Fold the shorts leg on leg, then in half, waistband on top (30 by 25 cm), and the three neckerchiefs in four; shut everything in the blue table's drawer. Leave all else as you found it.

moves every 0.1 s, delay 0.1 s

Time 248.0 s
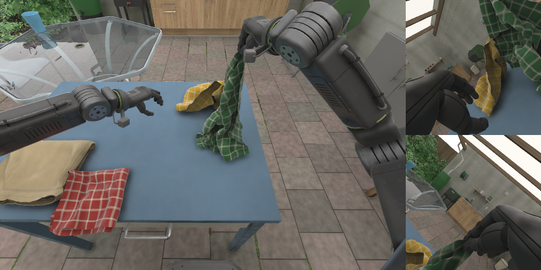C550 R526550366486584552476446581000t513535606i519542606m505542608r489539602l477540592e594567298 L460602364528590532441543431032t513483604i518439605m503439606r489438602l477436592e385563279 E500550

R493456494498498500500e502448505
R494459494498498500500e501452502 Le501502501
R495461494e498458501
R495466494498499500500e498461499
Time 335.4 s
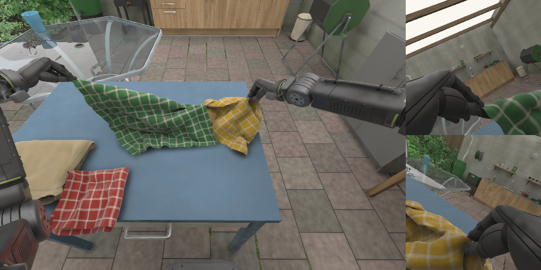C550 R544605381461590521480470593000t511532605i517542605m502539606r490539603l477540592e606552290 L403575367539574554491562422000t512462605i520459605m504461606r489462602l477461592e403604272 E500550

hold
hold
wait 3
R501499498 L495499498
R502498498 L490499498
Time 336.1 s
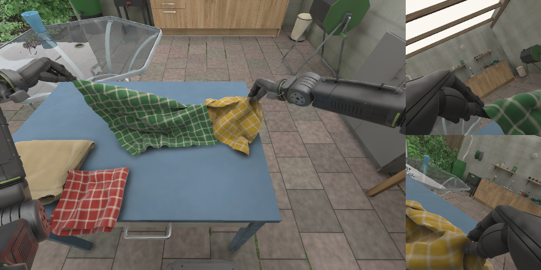C550 R544604380461590521480470593000t511532605i517542605m502539606r490539603l477540592e606552289 L403575367539574554491562422000t512462605i520459605m504461606r489462602l477461592e403604272 E500550

R502497499 L486498498
R502496499 L485498498
R502497499 L485497498
R503497498 L485498498
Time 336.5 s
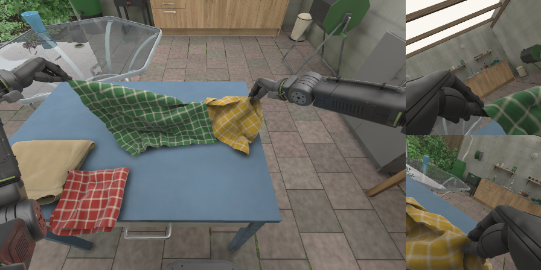C550 R545604380461590521480470593000t511532605i517542605m502539606r490539603l477540592e607551289 L399575367539575554490562422000t512462605i520459605m504461606r489462602l477461592e401602272 E500550

R503497498 L485497498
R503496498 L486498498
R503496499 L486498498
R503496499 L485498498e491490497
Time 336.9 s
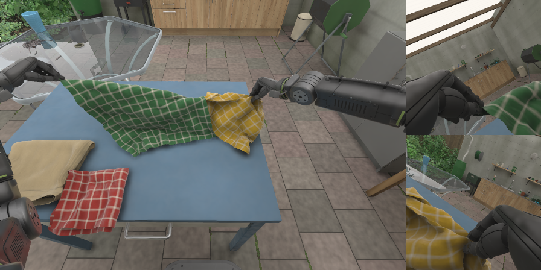C550 R546603380461590520480470593000t511532605i517542605m502539606r490539603l477540592e607551289 L394574366539574554491562422000t512462605i520459605m504461606r489462602l477461592e399600272 E500550

R503497499 L485498498500500501500e488489495
R503497499 L486498498e488489494
R502498498 L490498498e492493497
L494498498e496496499
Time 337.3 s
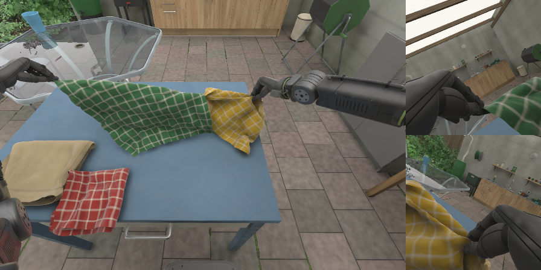C550 R547603380461590521480470593000t511532605i517542605m502539606r490539603l477540592e607550288 L389575366539575554490562422000t513462605i520459605m504461606r489462602l477461592e396598270 E500550

Le498498500
hold
hold
hold
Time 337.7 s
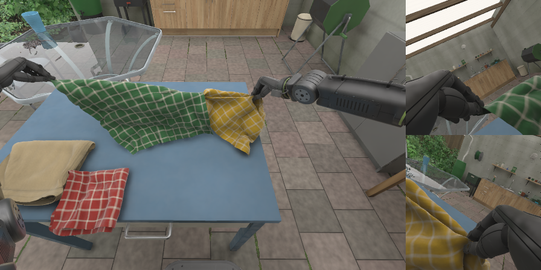C550 R547602380461590521480470593000t511532605i517542605m502539606r490539603l477540592e607550288 L388574366538575554490562422000t513462605i520459605m504461606r489462602l477461592e395597270 E500550

hold
hold
hold
hold
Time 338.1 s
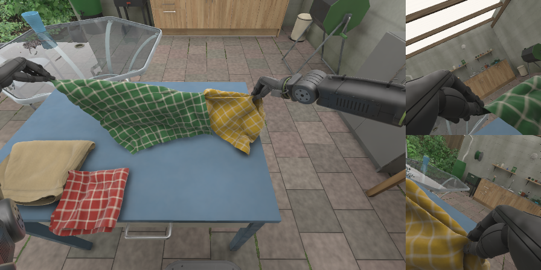C550 R547602380461590521480470593000t511532605i517542605m502539606r490539603l477540592e607550288 L388574366538575554490562422000t513462605i520459605m504461606r489462602l477461592e395597270 E500550

hold
hold
hold
hold
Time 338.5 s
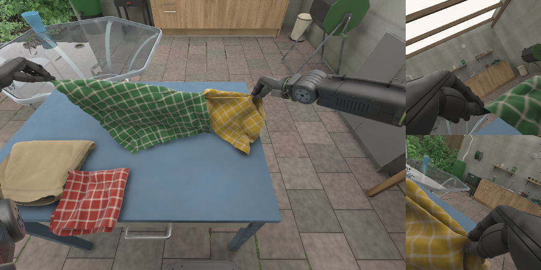C550 R547602380461590521480470593000t511532605i517542605m502539606r490539603l477540592e607550288 L388574366538575554490562422000t513462605i520459605m504461606r489462602l477461592e395597270 E500550

hold
hold
hold
hold
